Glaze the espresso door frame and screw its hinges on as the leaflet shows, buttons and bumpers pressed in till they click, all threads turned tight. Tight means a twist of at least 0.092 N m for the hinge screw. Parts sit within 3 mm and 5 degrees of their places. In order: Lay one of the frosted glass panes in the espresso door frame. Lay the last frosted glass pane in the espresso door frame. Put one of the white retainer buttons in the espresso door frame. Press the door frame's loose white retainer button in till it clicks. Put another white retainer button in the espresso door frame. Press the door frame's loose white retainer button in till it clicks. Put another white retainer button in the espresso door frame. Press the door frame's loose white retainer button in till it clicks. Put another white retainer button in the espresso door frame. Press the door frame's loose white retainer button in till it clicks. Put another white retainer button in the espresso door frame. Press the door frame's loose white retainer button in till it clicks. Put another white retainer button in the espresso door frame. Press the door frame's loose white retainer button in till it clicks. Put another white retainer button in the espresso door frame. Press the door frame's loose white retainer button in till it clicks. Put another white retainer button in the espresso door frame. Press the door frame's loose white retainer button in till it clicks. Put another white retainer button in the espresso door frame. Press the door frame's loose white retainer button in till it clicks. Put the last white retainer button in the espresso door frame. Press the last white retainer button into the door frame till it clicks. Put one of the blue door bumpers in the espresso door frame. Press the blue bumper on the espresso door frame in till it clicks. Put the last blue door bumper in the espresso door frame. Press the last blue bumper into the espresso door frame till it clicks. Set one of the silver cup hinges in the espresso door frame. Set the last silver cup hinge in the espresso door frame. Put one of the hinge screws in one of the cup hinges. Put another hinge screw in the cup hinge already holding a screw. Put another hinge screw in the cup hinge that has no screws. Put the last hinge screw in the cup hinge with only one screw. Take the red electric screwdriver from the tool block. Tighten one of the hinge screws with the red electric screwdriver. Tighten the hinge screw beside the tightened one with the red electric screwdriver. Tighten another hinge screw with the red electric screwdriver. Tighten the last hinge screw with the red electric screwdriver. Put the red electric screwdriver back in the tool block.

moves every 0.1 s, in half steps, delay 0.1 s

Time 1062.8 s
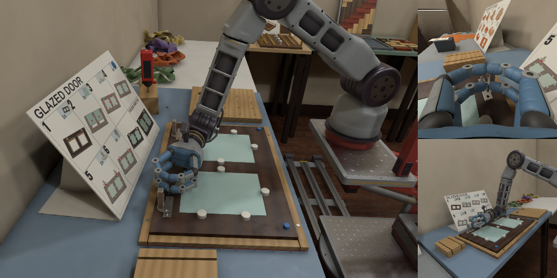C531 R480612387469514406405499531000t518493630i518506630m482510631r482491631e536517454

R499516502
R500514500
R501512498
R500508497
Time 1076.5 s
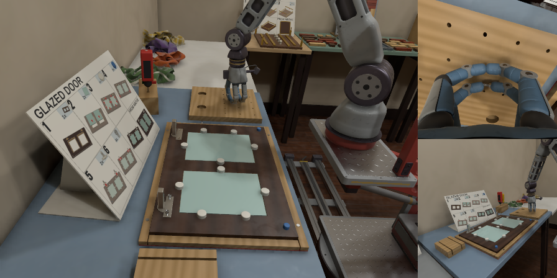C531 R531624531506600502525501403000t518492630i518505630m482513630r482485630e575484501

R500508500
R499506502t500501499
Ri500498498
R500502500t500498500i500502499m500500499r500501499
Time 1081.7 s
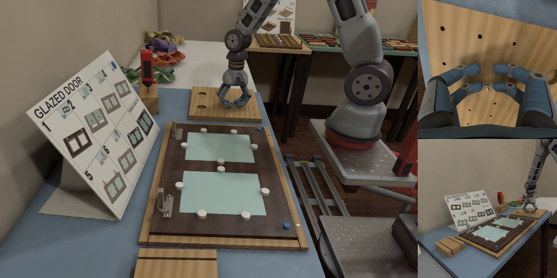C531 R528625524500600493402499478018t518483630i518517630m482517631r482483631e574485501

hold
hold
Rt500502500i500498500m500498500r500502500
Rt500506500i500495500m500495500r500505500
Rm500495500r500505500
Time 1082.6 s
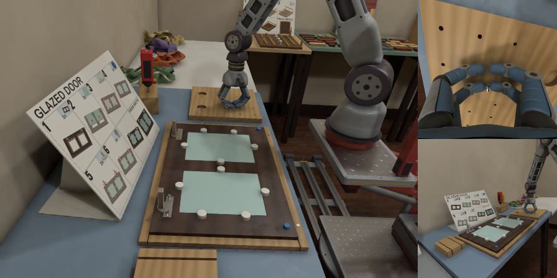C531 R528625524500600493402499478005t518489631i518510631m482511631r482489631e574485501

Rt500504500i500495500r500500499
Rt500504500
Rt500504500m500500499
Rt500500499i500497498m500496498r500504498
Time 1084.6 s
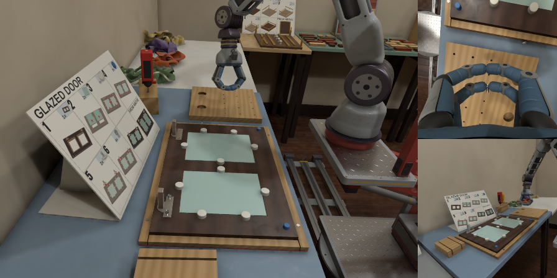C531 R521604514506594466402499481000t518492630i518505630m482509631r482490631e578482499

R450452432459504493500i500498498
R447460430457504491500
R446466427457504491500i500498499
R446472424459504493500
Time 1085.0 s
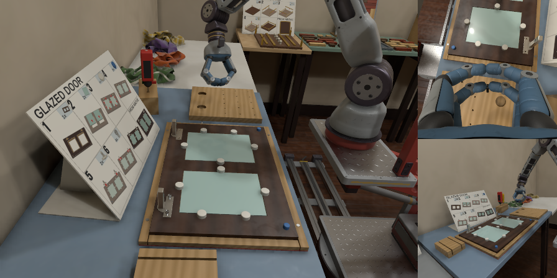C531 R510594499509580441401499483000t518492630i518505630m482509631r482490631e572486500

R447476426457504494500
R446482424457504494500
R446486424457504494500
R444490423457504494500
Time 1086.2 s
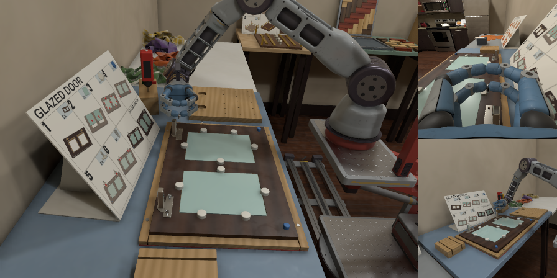C531 R481601457511511401401499489000t518492630i518505630m482509631r482490631e536522500

R502560501
R502532501
hold
hold
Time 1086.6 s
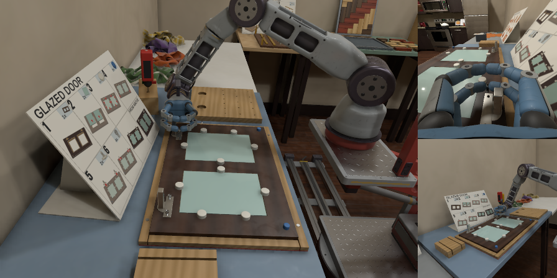C531 R481612457510511401401499490000t518492630i518505630m482509631r482490631e531531501

hold
R497506500
R496512502
R497516500
R500512500
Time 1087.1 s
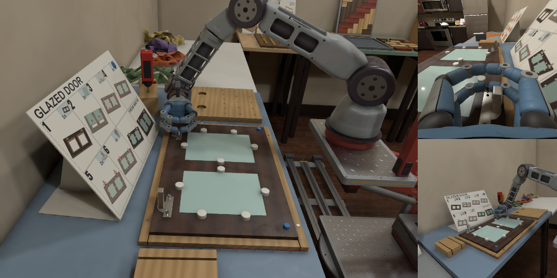C531 R481613457510511401401499490000t518492630i518505630m482509631r482490631e531532501

R501510498
R501506498
R500506497
Rt500502499i500497498
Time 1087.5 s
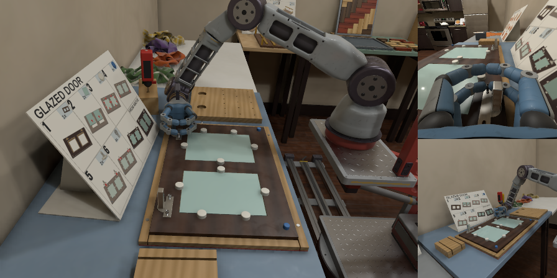C531 R481615457510511401401499490000t518492630i518505630m482509631r482490631e530534501

R500504500
R500504500
Ri500497499
hold
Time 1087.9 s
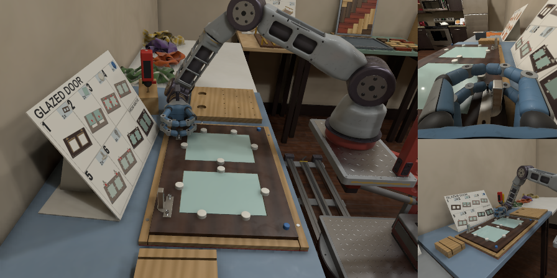C531 R481616457510511401401499490000t518492630i518505630m482509631r482490631e530535501

hold
R500500503
R499500504
R499502504t500501499
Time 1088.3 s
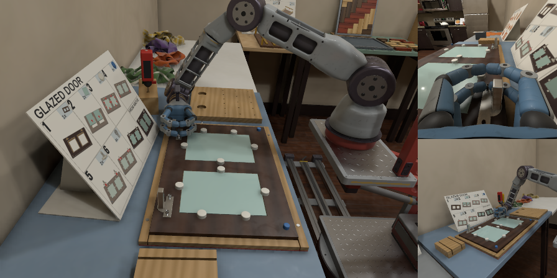C531 R481616457510511401401499490000t518492630i518505630m482509631r482490631e530535501

R499502504
Ri500498498
R499502502
hold
Ri500498499
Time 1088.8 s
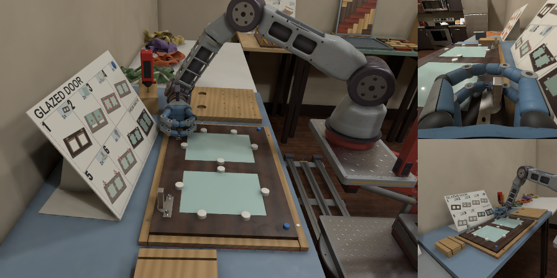C531 R481617458510511401401499490000t518492630i518505630m482509630r482490631e530535502

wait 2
Rt500501500i500499500m500497499r500504498
Rt500497500i500504500m500501499r500501498
Rt500493501i500509501m500505500r500496499
Rt500492501i500510500m500507500r500495499
Rr500495500
Rt500498500r500497500
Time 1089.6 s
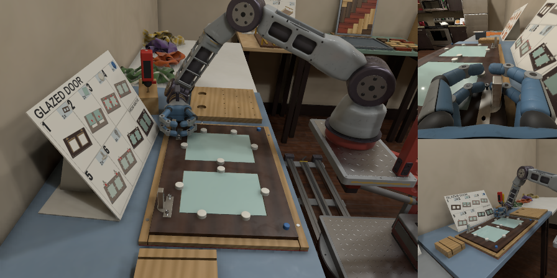C531 R481617458510511401401499490010t518486631i518512631m482512630r482487630e530535502

Rr500499500
hold
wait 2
R500484500
R500464500
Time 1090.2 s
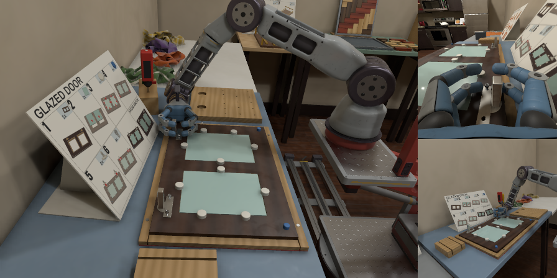C531 R481617458510511401401499490016t518484631i518516630m482516631r482484631e529535502

R500442500
R500434500
R504428505503500500500
R506438512510502500500
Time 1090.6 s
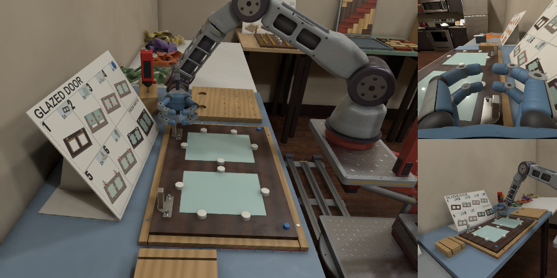C531 R481605458510512401401499490016t518484631i518516630m482516631r482484631e533528501

R516464526523502502500
R524494539532502503500
R530512548537504504500
R530518548539504503500
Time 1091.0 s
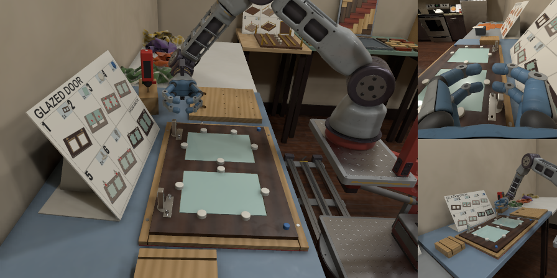C531 R484600464508528404400500492016t518484631i518516630m482516631r482484631e540515501

R529520545542504503500
R527522544542504503500
R527524544540504502500
R529526543540504502500
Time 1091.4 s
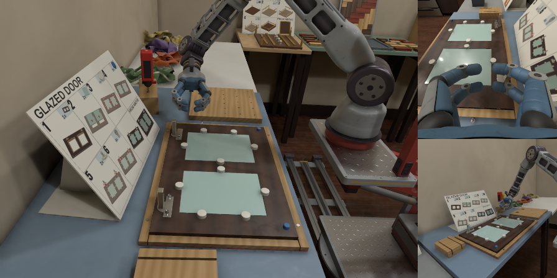C531 R490605474503554416400499495016t518484631i518516630m482516631r482484631e549505502

R529528543540504502500
R527530541540504502500
R525536537539504501500
R522538531537504500500
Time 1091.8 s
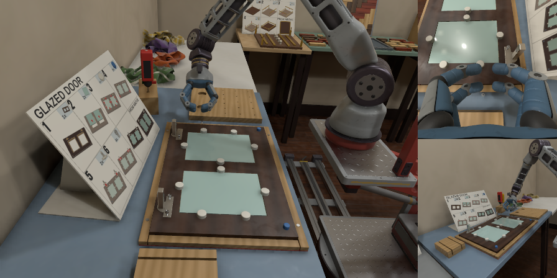C531 R496612483500575434400499499016t518484631i518516630m482516631r482484631e556497500

R513536519527502500500
R506528509514502500500
R500516503507500500500
hold
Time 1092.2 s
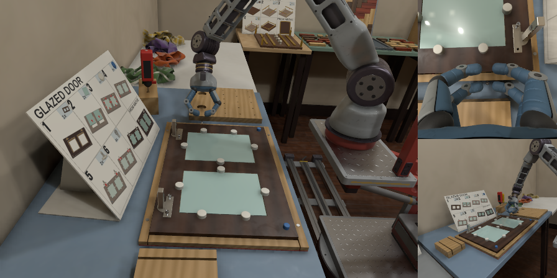C531 R498619487499585447400499501016t518484631i518516630m482516631r482484631e557495498

hold
hold
R503518500
R503534500
R501540498
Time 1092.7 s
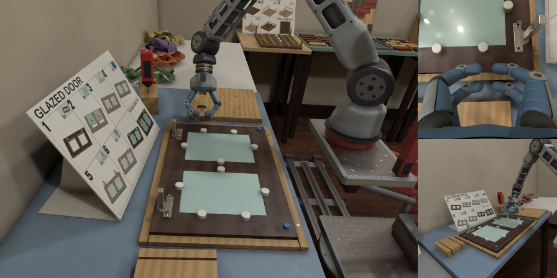C531 R498620487499585448400499500016t518484631i518516630m482516631r482484631e557496497

R500532500
R500520500
hold
hold
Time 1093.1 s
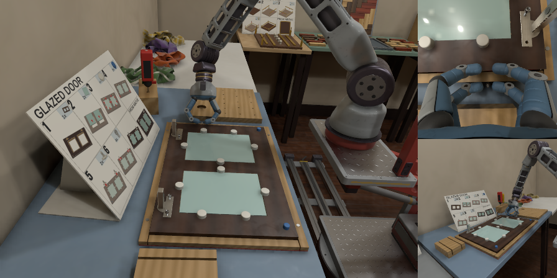C531 R499627487499585447400500500016t518484631i518516630m482516631r482484631e553499499

Rt500502500i500499500m500498500r500502500
Rt500506500i500495500m500495500r500505500
hold
Ri500495500m500495500r500505500
Rt500503500i500495500m500495500r500505500
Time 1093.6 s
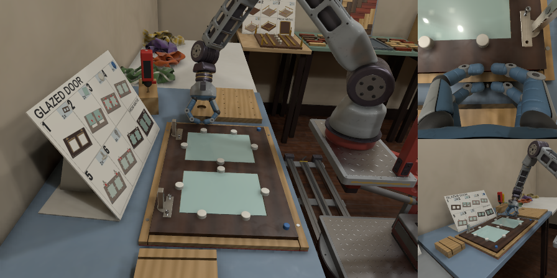C531 R499627487499585448400499500008t518489631i518513630m482512631r482488631e553499499

Rt500503500i500495500m500495500r500505500
Rt500504500i500495500m500495500r500505500
Rt500504500i500495500m500500499r500500499
Rt500500499i500499499m500498498r500502498
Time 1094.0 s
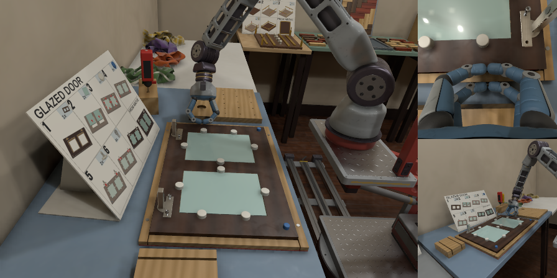C531 R499626487499585448400499500000t518492631i518507631m482508631r482492631e553499499

Rt500500498i500498498m500496497r500504497
Rm500496498
Rt500502499i500497498m500495498r500505498
Rt500501500i500498499m500497499r500503499
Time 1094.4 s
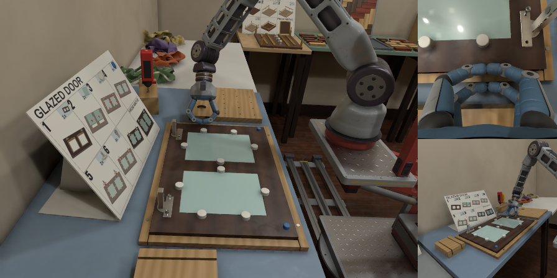C531 R499626487499585448400499500000t518492630i518506630m482508630r482492630e553499499

hold
R500494500
R500486500
R500482500
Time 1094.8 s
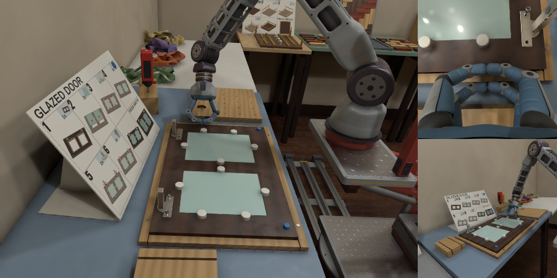C531 R499626487499585447400499500000t518493630i518506630m482508631r482492631e554499499

R500482500
hold
hold
R500500500
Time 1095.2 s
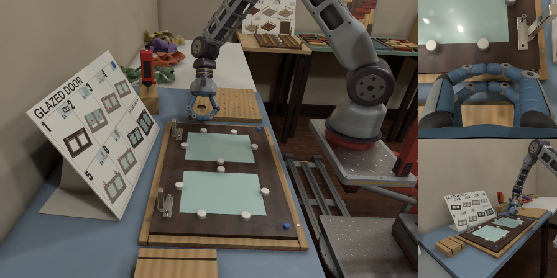C531 R499623487499585448400499500000t518493630i518506630m482508631r482492631e555497498

hold
hold
R500496500
R500490500
R500482503497500500500
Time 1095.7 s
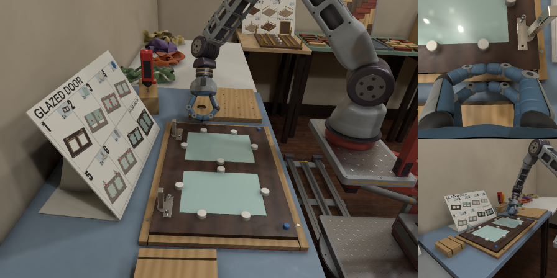C531 R499622487499585447400499500000t518493630i518506630m482508631r482492631e556497498

R504478505494502501500
R516472516483502500500
R529470528471500499500
R540474541463500500500
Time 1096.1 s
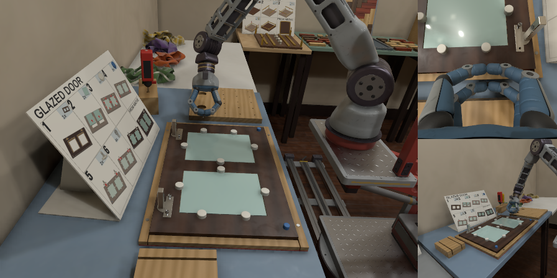C531 R501617489499581441400499501000t518493630i518506630m482508631r482492631e558495499

R545480544460500501500
R546486545458500500500
R546490545460498498500
R548494547460498498500
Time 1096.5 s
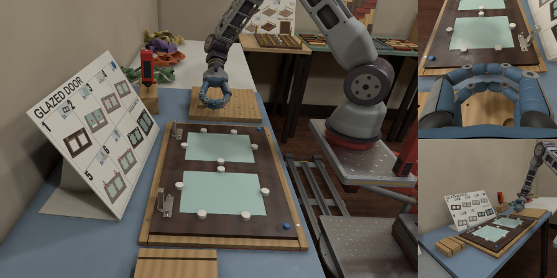C531 R510613497498561421400499501000t518493630i518506630m482508631r482492631e560499512

R548496547458500500500
R549502545458500500500
R547506544461500499500
R546514543461500499500
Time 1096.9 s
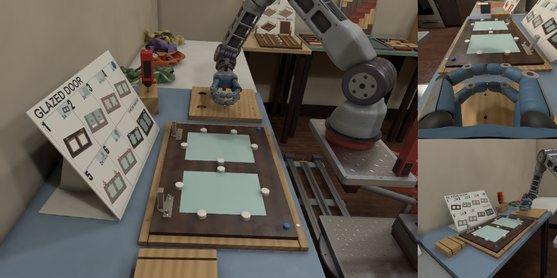C531 R520612506499537407400499501000t518493630i518506630m482508631r482492631e560509527

R541520539466500500500
R527526524476498500500
R513526509486498500500
R503518502
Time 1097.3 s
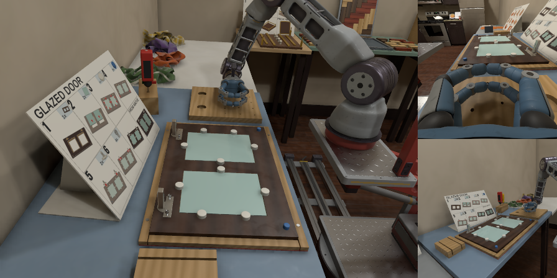C531 R528615512499517401400499501000t518493630i518506630m482508631r482492631e560522539

hold
hold
R498500499
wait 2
R500506500
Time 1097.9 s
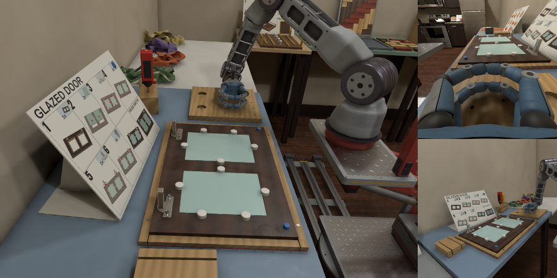C531 R528617513499515401400499501000t518493630i518506630m482508631r482492631e559525541

R499512502
R499512502
R499508502
hold
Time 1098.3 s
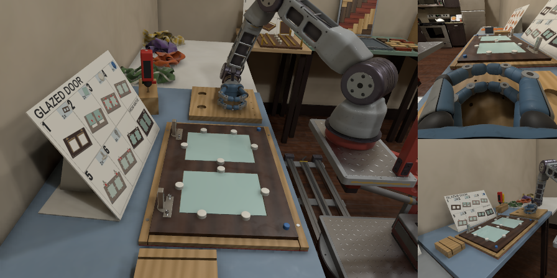C531 R527619513499515401400499501000t518493630i518506630m482508631r482492631e559527541

R500504503i500499499
Rt500498500i500502500m500500499r500500499
Rt500494501i500507501m500505500r500495500
Rt500491500i500510501m500509500r500491500
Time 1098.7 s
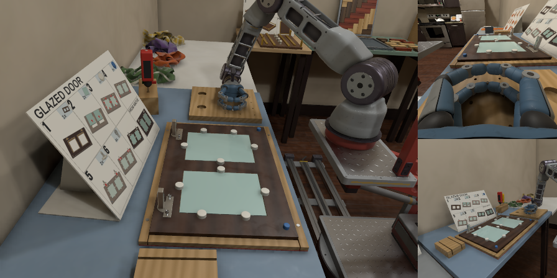C531 R527619513499515401400499501000t518492630i518507630m482508630r482492630e559527542

hold
Ri500506500r500494500
hold
Rm500501500
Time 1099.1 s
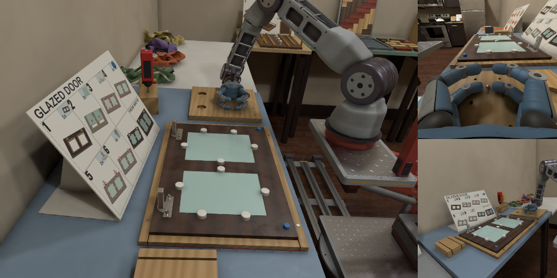C531 R528619513499515401400499501017t518484630i518516631m482516630r482484630e559527542

hold
hold
hold
R500498500506500499500
R500496500514500500500
